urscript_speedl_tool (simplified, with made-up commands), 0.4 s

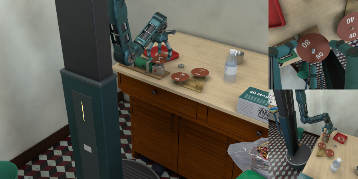R 108 893 1839, 0 100 0, -7 0 -100, 88, tips 0 -53 153, 46 26 153, -45 26 153. Base. Camera 1014, -2 51 86, 100 3 0

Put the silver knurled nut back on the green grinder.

speedl(in_tool([-0.001, 0.000, -0.050, 0.00, -0.02, 0.00]), a=5)
rq_move(67)
set_thumb([0.000, -0.005, 0.000])
set_index([0.004, 0.003, 0.000])
set_middle([-0.004, 0.003, 0.000])
set_base([0.000, 0.000, 0.000])
